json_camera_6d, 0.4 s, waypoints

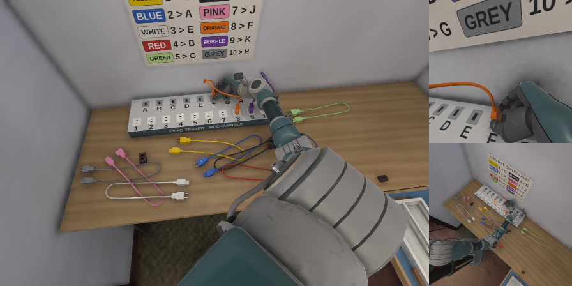R 2 -215 879, -75 39 53, -11 -87 48, 5, tips 18 33 124, 16 62 125, 7 45 63, -10 43 56, -22 42 51. Base. Head -45 57. Camera 692, 0 -54 -84
{"arm": {"position": [0.002, -0.215, 0.879], "rotation": [-0.648, -0.300, -0.700, -0.113, -0.871, 0.478], "gripper": 0.005, "thumb": [0.018, 0.033, 0.124], "index": [0.016, 0.062, 0.125], "middle": [0.007, 0.045, 0.063], "ring": [-0.010, 0.043, 0.056], "little": [-0.022, 0.042, 0.051]}, "base": [0.000, 0.000, 0.000], "head": [-0.783, 1.001]}

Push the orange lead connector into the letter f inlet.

{"arm": {"position": [0.002, -0.203, 0.886], "rotation": [-0.653, -0.302, -0.695, -0.113, -0.868, 0.483], "gripper": 0.000, "thumb": [0.020, 0.071, 0.105], "index": [0.023, 0.023, 0.104], "middle": [0.006, 0.045, 0.063], "ring": [-0.010, 0.043, 0.056], "little": [-0.021, 0.042, 0.051]}, "base": [0.000, 0.000, 0.000], "head": [-0.782, 1.001]}
